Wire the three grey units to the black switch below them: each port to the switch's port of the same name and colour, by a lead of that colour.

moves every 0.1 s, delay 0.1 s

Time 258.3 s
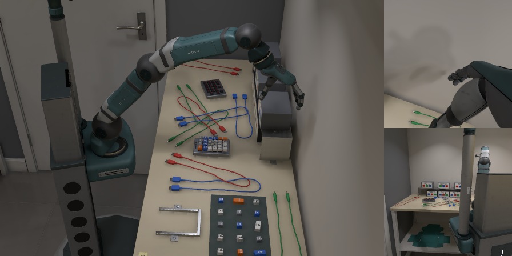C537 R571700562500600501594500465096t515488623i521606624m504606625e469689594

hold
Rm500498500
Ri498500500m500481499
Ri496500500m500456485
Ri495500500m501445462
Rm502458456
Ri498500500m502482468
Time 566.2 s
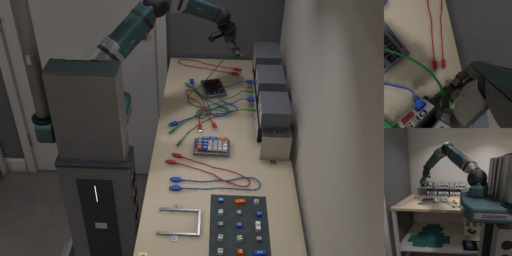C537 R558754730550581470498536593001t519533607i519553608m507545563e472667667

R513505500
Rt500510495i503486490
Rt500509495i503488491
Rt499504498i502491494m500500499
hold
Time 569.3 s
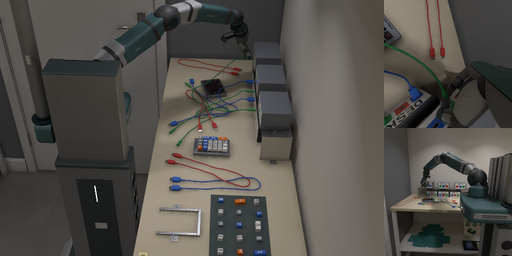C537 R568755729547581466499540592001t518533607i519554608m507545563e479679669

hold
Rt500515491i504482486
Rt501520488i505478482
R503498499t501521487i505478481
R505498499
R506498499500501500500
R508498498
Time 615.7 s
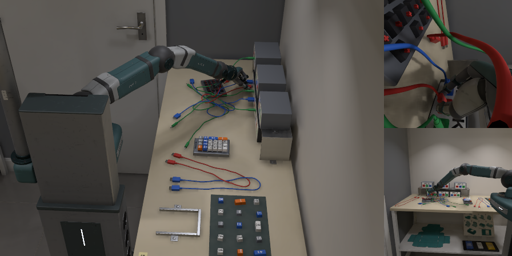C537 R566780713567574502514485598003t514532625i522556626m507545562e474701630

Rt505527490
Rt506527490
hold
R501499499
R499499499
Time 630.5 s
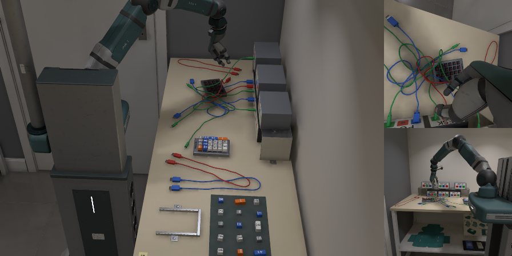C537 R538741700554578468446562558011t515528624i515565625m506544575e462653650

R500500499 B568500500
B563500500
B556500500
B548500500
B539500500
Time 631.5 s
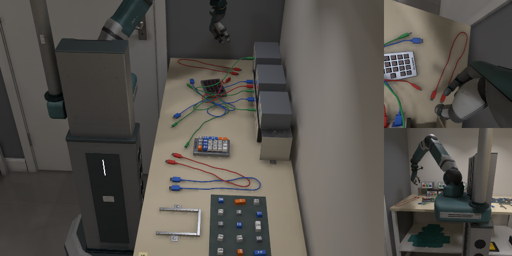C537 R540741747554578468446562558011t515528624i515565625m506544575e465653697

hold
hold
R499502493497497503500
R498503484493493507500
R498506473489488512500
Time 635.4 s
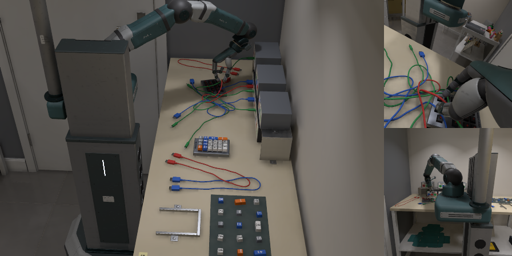C537 R535766705500593464400500500005t515532624i516561625m506543575e490682692

Rt500503500i500496500
Rt500503500i500496500
Rt499503500i500495500
Rt499498500i500495500
Rt500504499i501495498m500500499
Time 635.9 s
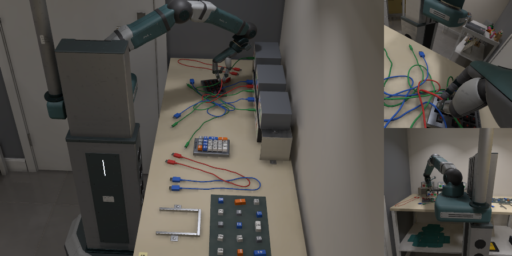C537 R535765705500593464400500500000t515536624i516555626m506543575e490682692

Rt502518494i503483492m500500497
Rt503529488i505474486
Rt504531485i506470483m500500497
Rm500500497
Rm500500497
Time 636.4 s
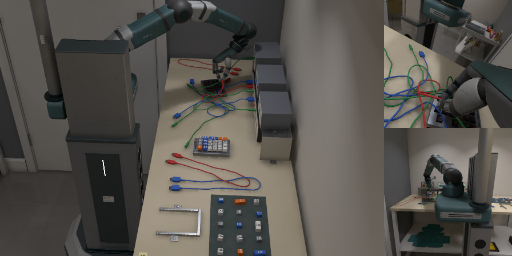C537 R535765705500593464400500500000t516539624i517553625m506544571e490682692

Rm500500497
Ri506469483m500500497
Rm500500497
R500498500m500500497
R499490499501500498500m500500497
R499480498503500494500t503531485
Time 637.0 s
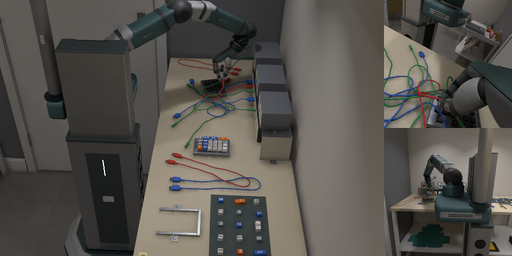C537 R535765705500593464400500500000t516539624i517552625m506544566e490681692

R497468496505501489500m500501498
R496459494507501485500
R494455491509501481500t504531485
R494454490510502478500i507469482
R493455489510502478500
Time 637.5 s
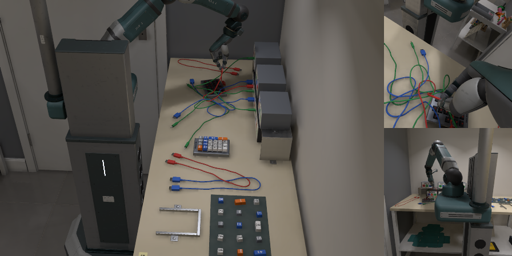C537 R534745702527593477404529504000t515539624i517552625m506545563e473653683

R493457490509501479500
R494464492507501483500
R496473495505501488500
R498486498503500494500
R500495499501500498500
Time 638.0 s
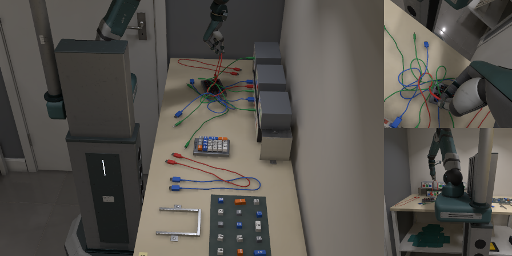C537 R532728699551585487416552511000t515539624i516552625m506545563e454638674

hold
hold
hold
hold
hold
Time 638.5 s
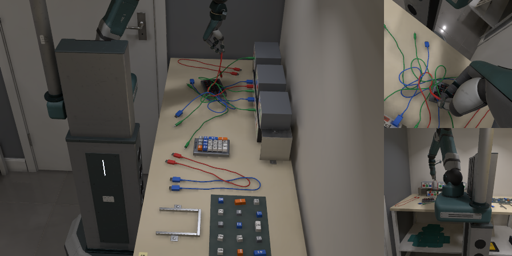C537 R532728699551585487416553511000t515539624i516552625m506545563e454638674

hold
hold
hold
hold
hold
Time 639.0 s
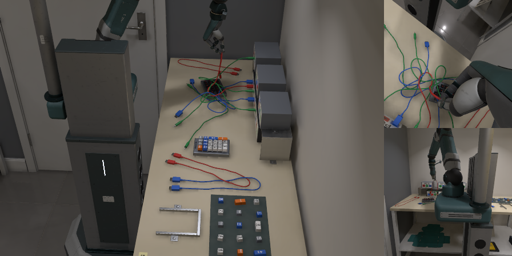C537 R532728699551585487416552511000t515539624i516552625m506545563e454638674

hold
hold
hold
hold
hold
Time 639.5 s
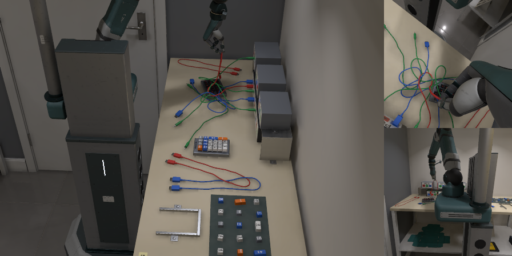C537 R532728699551585487416552511000t515539624i516552625m506545563e454638674

hold
R497492495501504497500
R495485489502508495500
R492479483502515493500
R492479481503521492500
R495485484503526491500
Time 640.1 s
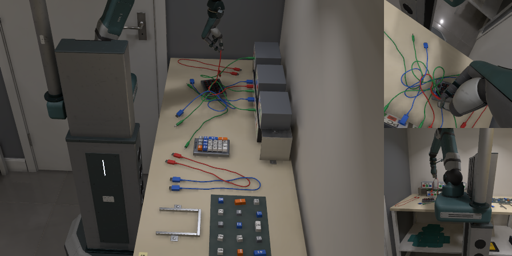C537 R531723695554582482421557521000t515539624i516552625m506545563e448635670

R497492486504528492500
R499498489504529494500
R501500490504529494500
R501502490505529494500
R501501490506529494500
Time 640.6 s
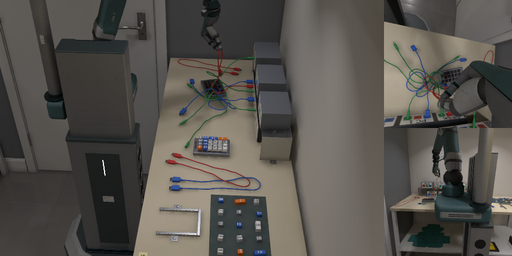C537 R529719686550576459452564561000t515539624i516552625m506545563e440632666

R501502491506529495500
R502502492507529495500
R502503493507528495500
R502502493508528495500
R502502493508528495500
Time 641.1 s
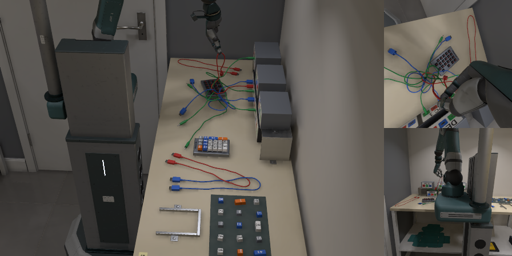C537 R529720682532578447496557582000t515539624i517552625m506545563e437631664

R502503492509528495500
R503503492509528495500
R503503493510528495500
R503503493511528495500
R502504492511527495500
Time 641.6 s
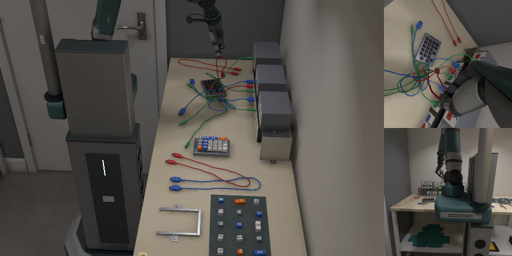C537 R530722678514584448537544582000t515539624i517552625m506545563e435631663

R502504491511527495500
R502504491512527495500
R502504492512526495500
R502505491513526495500
R502506491513526495500
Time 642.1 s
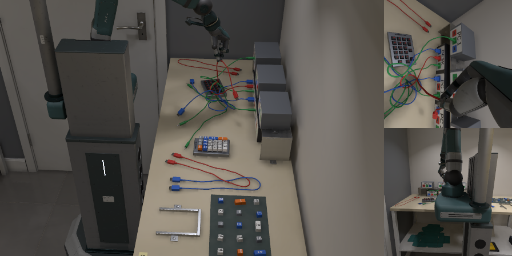C537 R530724675500593464576524561000t515539624i517552625m506545563e432630661

R501507490514526495500
R501508490514526495500
R501508490515525495500
R501508490515524495500
R500508491515523495500
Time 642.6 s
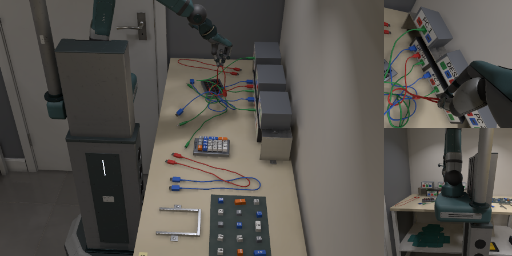C537 R531729671498600492598504519000t515539624i517552625m506545563e429630660

R500507492512519496500
R499505493509514497500
R500503496505508498500
R500501498
hold
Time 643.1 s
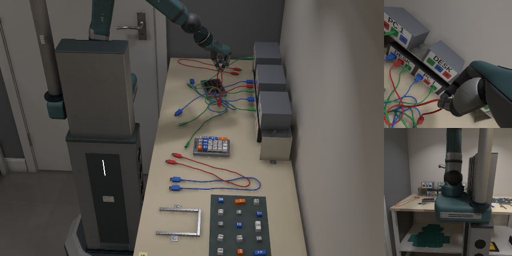C537 R531732669503600508600497494000t515539624i517552625m506545563e429629659

hold
R500500500500500500500
hold
hold
hold
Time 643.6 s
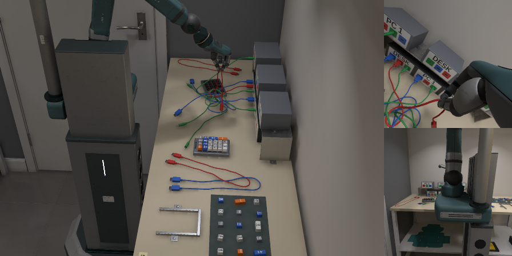C537 R531732669504600509600497493000t515539624i517552625m506545563e429629659

hold
hold
hold
hold
hold
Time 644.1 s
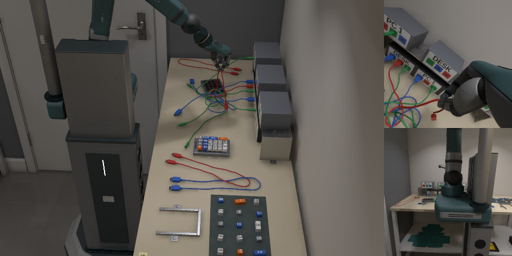C537 R531732669504600509600497493000t515539624i517552625m506545563e429629659

hold
hold
hold
hold
hold
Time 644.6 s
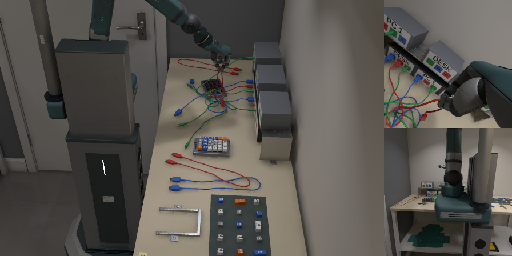C537 R531732669504600509600497493000t515539624i517552625m506545563e429629659

hold
hold
hold
hold
hold
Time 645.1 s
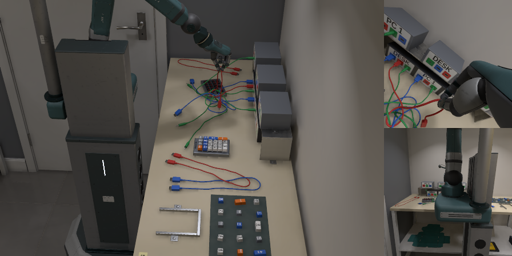C537 R531732669504600509600497493000t515539624i517552625m506545563e429629659

hold
hold
hold
hold
hold
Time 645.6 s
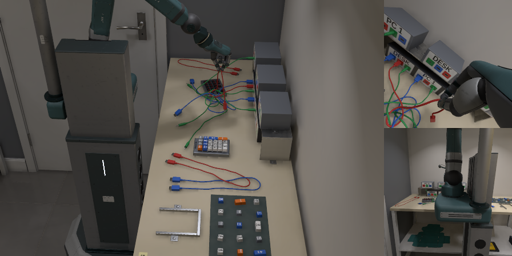C537 R531732669504600508600497493000t515539624i517552625m506545563e429629659

hold
hold
hold
hold
hold
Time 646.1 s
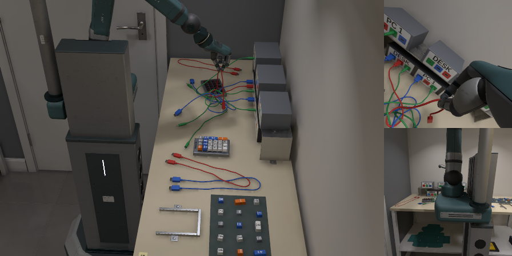C537 R531732669504600509600497493000t515539624i517552625m506545563e429629659

hold
hold
hold
hold
hold
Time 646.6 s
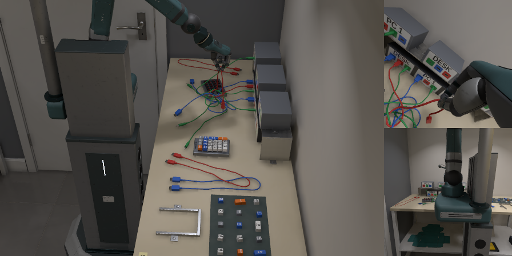C537 R531732669504600509600497493000t515539624i517552625m506545563e429629659

R502503492500502500500
R504506483499503500500
R505510476498504500500
R506513473497503500500
R505518476496501500500
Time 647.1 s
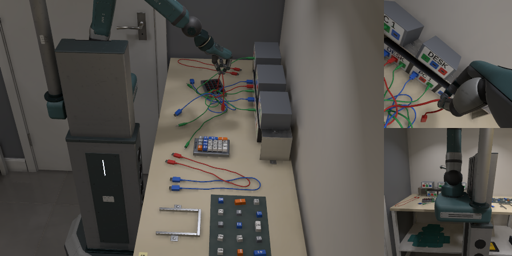C537 R533734663504600507599497490000t515539624i517552625m506545563e431630659

R503524483496499500500
R500528495495496500500
R497529505495492500500
R496528514495491500500
R496527519496491500500
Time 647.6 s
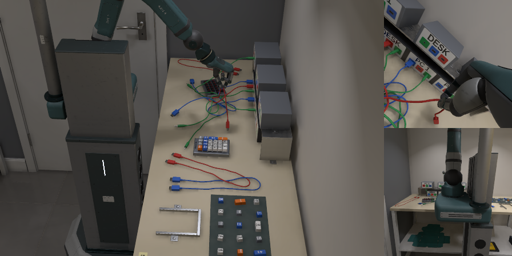C537 R533746657503600500600497495000t515539624i517552625m506545563e441632658

R495526522497490500500
R494525523497490500500
R494524524497490500500
R494524523497491500500
R494521520498492499500
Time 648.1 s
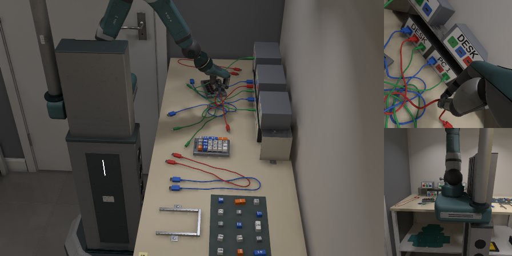C537 R531759667504600495599497513000t515539624i517552625m506545563e451635660

R495517517498493499500
R497509510
R498504505
hold
hold
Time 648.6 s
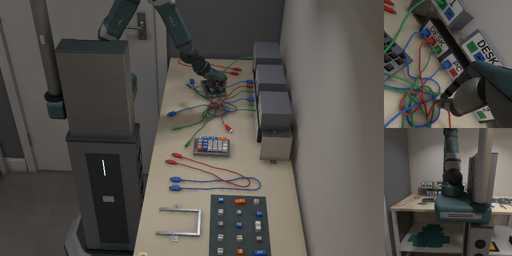C537 R529767674505600492597497522000t515539624i517552625m506545563e457638663

hold
hold
hold
Rt504531485
Rt503524489i505476488m500500501
Rt501506497i501495497m500500502
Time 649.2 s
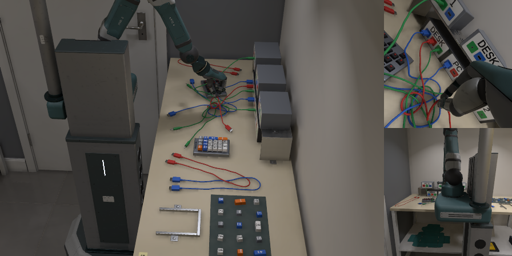C537 R529767674505600492597497522000t515539624i517552625m506545563e457638663

Rt500490500i499512500m500497508
Rt500487501i498516500m500499509
Rt501485501i499517500
Rt500492501i499509500m500501504
Rt500498500i500502500
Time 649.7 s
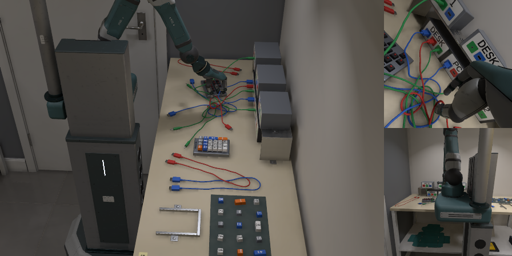C537 R529767674505600492597497522016t515525624i515569625m506544573e457638663

Ri500498500
hold
R500499500i500499500
R500492500
R500483501500499500500
R495473506498495501500
R489467513495490502500
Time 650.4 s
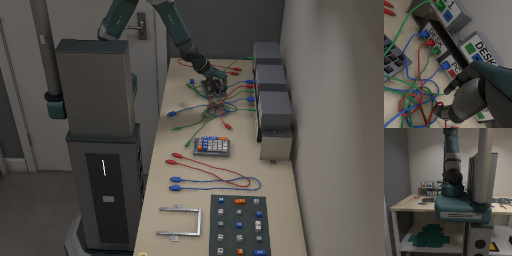C537 R529764674505600492597497522015t515526624i515568625m506543574e454636663

R484465519493486502500
R482467522493484503500
R483473521493485503500
R487479517495488502500
R492488511497492501500
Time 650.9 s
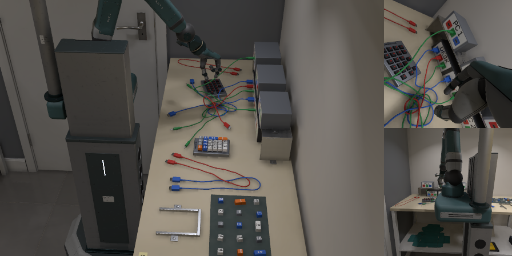C537 R521746683505598482589505546015t515526624i515568625m506543574e433630662

hold
hold
hold
R497503507502501501500t500498500i500501500
R494507515504502501500
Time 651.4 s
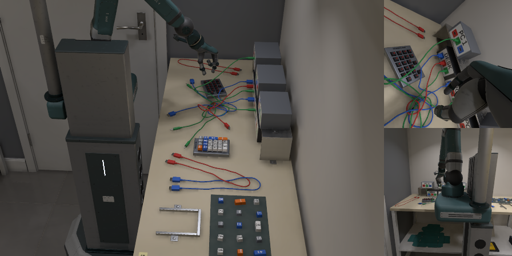C537 R520744685505598480587506550015t515526624i515568625m506543574e432630662

R491513524507504501500
R488516530509505501500
R485520538512506502500
R483523544513506503500
R482525548514507503500
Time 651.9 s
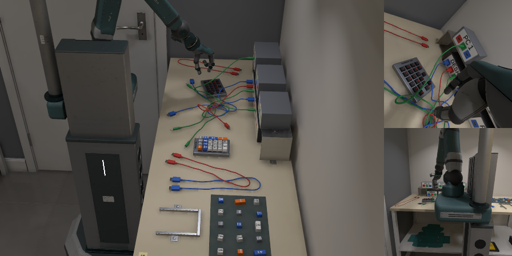C537 R515751697502600493590502544017t515524624i515569625m506544574e436631665

R481525549515507504500
R481525549515507505500
R481525548514506505500
R484525542512505505500
R487525533510504504500
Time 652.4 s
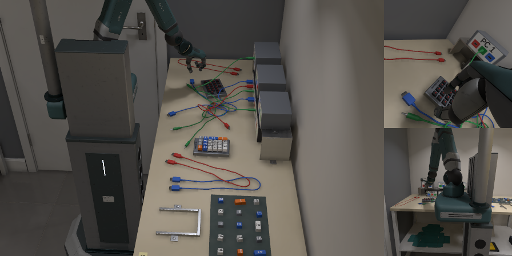C537 R505765724494598519595499533017t515524624i515569625m506544574e449637680

R492523520506503502500
R496520508503501501500
R498512502
hold
hold
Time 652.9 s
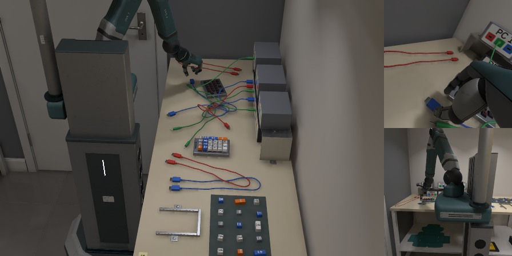C537 R502774731492596526596500529017t515524624i515569625m506544574e455642686

hold
R501507502
R501513505501501501500
R501516506
R501515505
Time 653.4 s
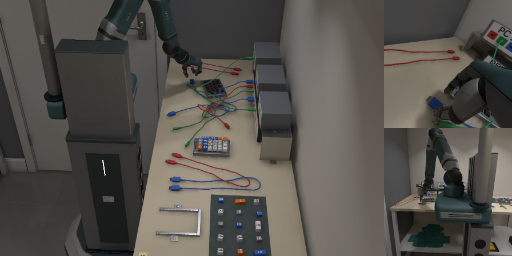C537 R502777732492596527596500529017t515524624i515569625m506544574e457644688

R501514502501500500500
R500512501
R500511500
R500510500
R500507500
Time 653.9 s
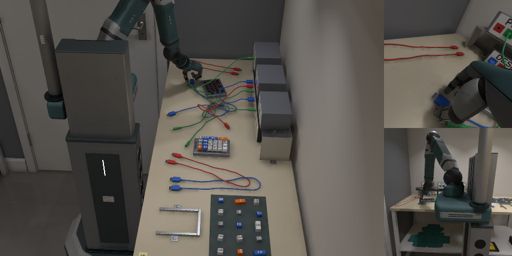C537 R503784733491596528596500529017t515524624i515569625m506544574e462649693

hold
hold
hold
Rt500504500i499496500
hold
Ri500495500
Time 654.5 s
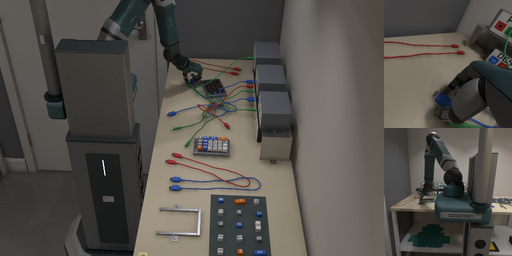C537 R503785733491596528596500529016t515524624i515568625m506544574e463650693

Rt501505500i501495500
Rt500505500i500495500
Rt501500500i500495500
Rt500499500i501495500
Ri501494500
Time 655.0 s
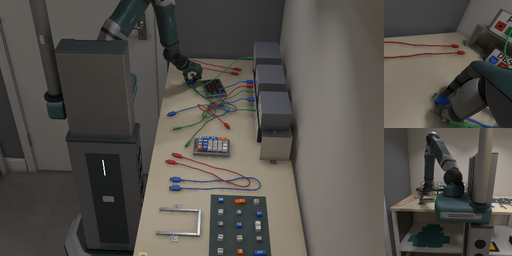C537 R503785733491596528596500529011t515527624i515561626m506544574e463650693

Ri501494500
Rt500506499i500495498
Rt501516496i502487495m500500497
Rt502525493i504481491
R501501501500502502500t502525492i504480491m500500497
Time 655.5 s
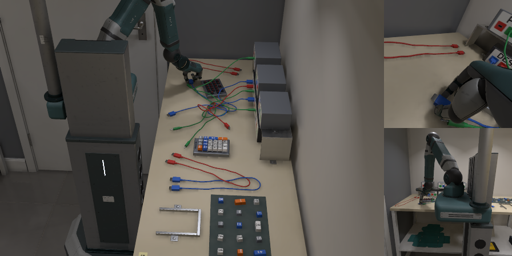C537 R503785733491596528596500529009t515527624i516557625m506544573e463650693

R502499503501505506500t502525492i502479490m500500497
R502497506501509510500i499479490m500500497
R500493508502513515500t506520494i498481492m500500497
R500490509501516517500t508513497i498488495m500500497
R501490510500518518500t508511498i500491497m500500497
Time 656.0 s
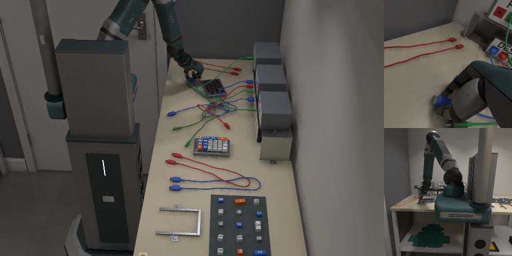C537 R502782737478592533597519511007t513528624i516557625m506544568e461648692

R501492509500517516500m500500497
R500493507499514512500t503512497m500500497
R500495504499509508500t501512497
R500498502
R500500501t501511497m500501498
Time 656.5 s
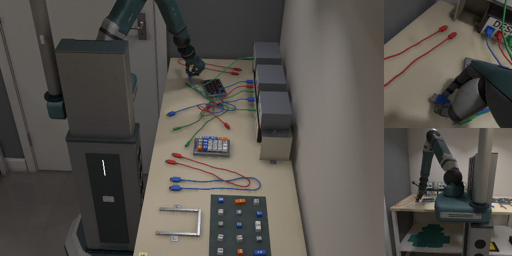C537 R502779740468587538592537491008t516528624i516558626m507544564e459647692

hold
hold
R500500502501506502500
R501501504502512505500
R501501506503519508500
R502501508504524510500
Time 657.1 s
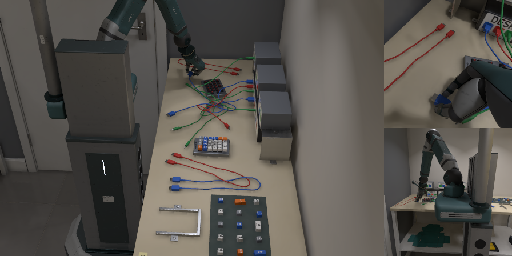C537 R502779741468585543589542482008t516528624i516558626m507545562e459647693

R502501509504527511500
R501501509503528511500
R501501508503527510500
R501501506503525509500
R501501504502519506500
